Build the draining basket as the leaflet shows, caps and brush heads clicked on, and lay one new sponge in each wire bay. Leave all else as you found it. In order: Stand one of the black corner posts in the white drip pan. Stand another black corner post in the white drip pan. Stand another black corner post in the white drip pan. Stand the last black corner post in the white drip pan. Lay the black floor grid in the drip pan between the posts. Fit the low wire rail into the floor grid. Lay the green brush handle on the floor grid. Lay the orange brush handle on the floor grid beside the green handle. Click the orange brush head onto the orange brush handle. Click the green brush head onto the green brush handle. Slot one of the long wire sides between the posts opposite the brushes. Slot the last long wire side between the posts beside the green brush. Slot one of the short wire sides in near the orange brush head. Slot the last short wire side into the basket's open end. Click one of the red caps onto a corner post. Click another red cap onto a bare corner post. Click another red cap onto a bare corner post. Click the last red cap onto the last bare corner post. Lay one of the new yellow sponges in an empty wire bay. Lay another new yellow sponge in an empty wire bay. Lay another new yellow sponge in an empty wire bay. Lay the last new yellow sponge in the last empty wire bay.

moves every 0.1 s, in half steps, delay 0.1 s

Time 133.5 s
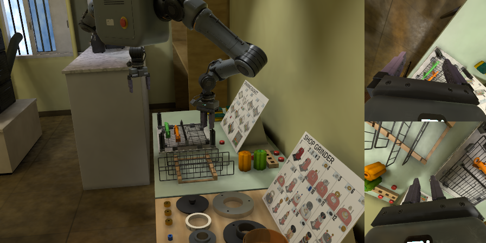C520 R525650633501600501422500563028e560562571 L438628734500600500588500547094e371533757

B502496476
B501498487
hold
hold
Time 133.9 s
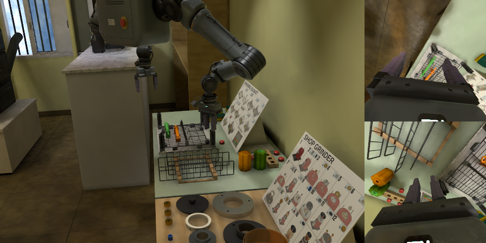C520 R526650628501600501427500568028e556562562 L446628734500600500591500541094e383533762

hold
hold
R506500495500488497539
R511502491501476492500
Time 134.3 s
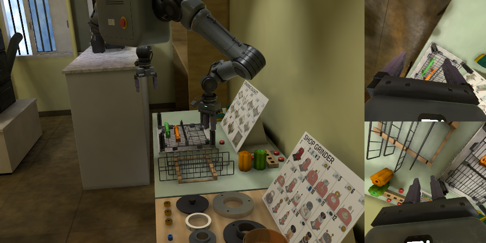C520 R526650628501600501426500567028e557562562 L445628734500600500591500542094e383532762

R516502484501462489500
R520502481501450486500
R526504478502444480500
R526504478502440480500
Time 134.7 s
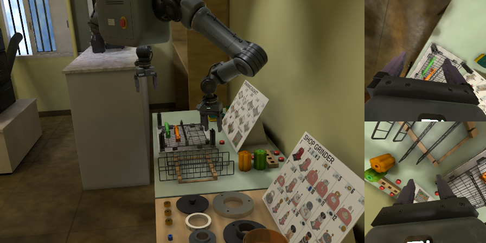C520 R530651625511599504409508540062e557559558 L445628734500600500591500542094e383532762

R523502478502440483500
R525502480503440482500
R526502478501440479500
R528502477497440477500
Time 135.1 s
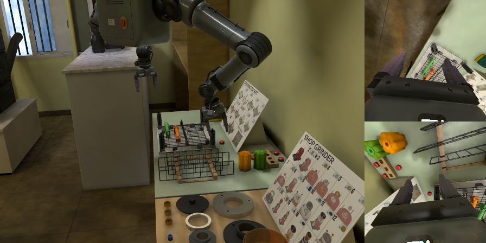C520 R536651620521597512403522496067e558549549 L445628734500600500591500542094e383532762

R528502480494440477500
R529500479491442474500
R529500479491442471500e500494497
R529502479489442470500
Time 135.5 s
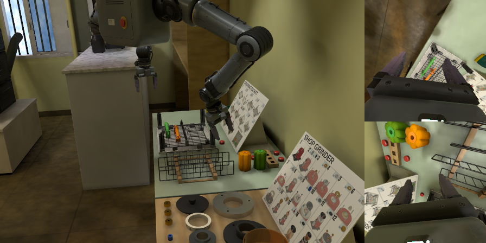C520 R542652615532593518420537453067e558543544 L445628734500600500591500542094e383532762

R528502480489444470500
R526502478489444470500
R526502478485444469500
R528500480483446467500
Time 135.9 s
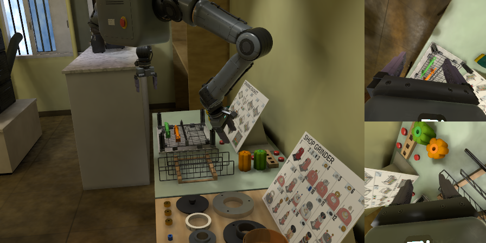C520 R548652610543586527457545422067e557543544 L445628734500600500591500542094e383532762

R526500481482448466500
R525502477479450465500
R525502477476452465500
R526500478477454462500
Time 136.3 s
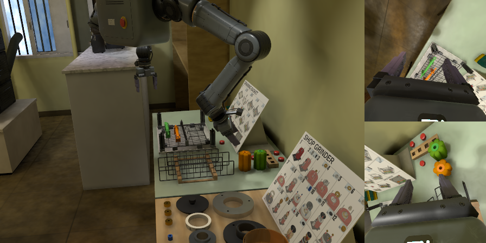C520 R554652605552579533503537407067e556545543 L445628734500600500591500542094e383532762

R526500478477454462500
R523502478475456464500
R523502481478460467500
R519504485481466471500
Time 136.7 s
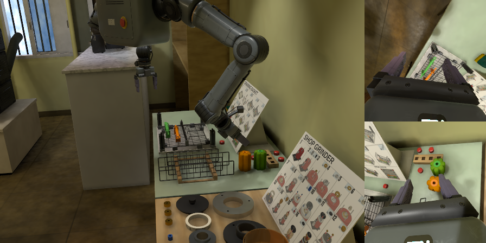C520 R559653600561569539542514410067e555548544 L445628734500600500591500542094e383532762

R511512488489476480500
R506520495494486489500
R503526500
R502526499499500498500
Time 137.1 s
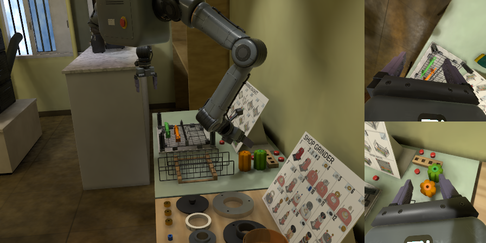C520 R562656598563564544557500418067e554550545 L445628734500600500591500542094e383532762

R499516498
hold
hold
hold
hold
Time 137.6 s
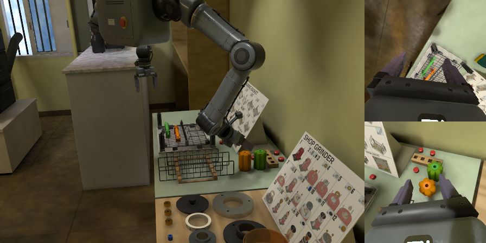C520 R562659598563564544557500418067e553553546 L445628734500600500591500542094e383532762

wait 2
R501518502
R501534502
R500542503
R500546500
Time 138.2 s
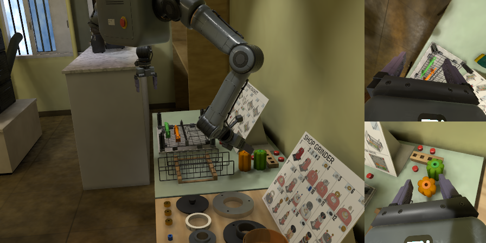C520 R562664598563564544557500418067e552556547 L445628734500600500591500542094e383532762

R499540498
R500528500
R500514500
hold
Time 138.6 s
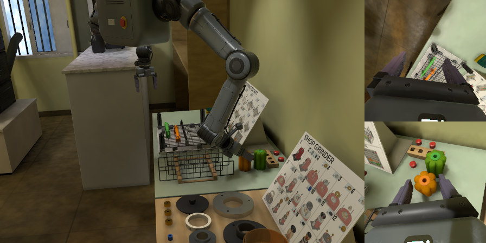C520 R562671598563564544557500418067e549562551 L445628734500600500591500542094e383532762

hold
R502500499498500501460
R502500499498500501460
R500500500500500500460
hold
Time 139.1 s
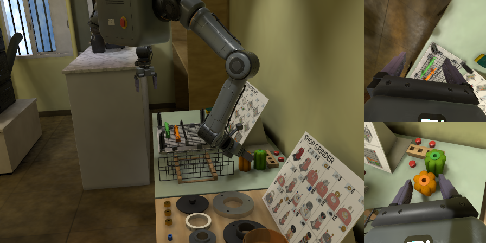C520 R562671598563565543557500418067e549562551 L445628734500600500591500542094e383532762

R498500501500500500460
R500500500500500500490
R500500500500500500490
R500500500500500500490
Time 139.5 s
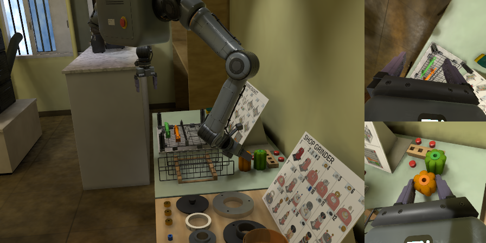C520 R562671598563565543557500418053e549562551 L445628734500600500591500542094e383532762

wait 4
R500482500
R499464506
R499452524
R497444547
